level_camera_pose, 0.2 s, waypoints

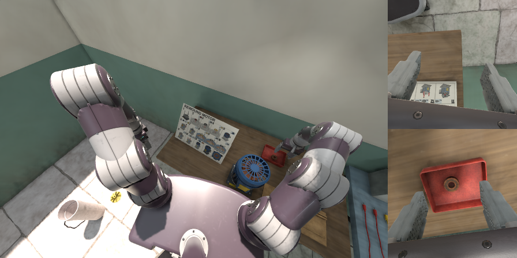R 556 749 335, 2 100 1, -85 1 52, 70. L -273 619 343, 0 100 0, -72 -1 70, 80. Base. Camera 917, 0 82 57, 100 0 0
R639687334502600501415501552070 L432655336500600500428499570080 B500500500

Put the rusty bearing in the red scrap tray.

R637684331501600500415500552070 L432655336500600501428499570080
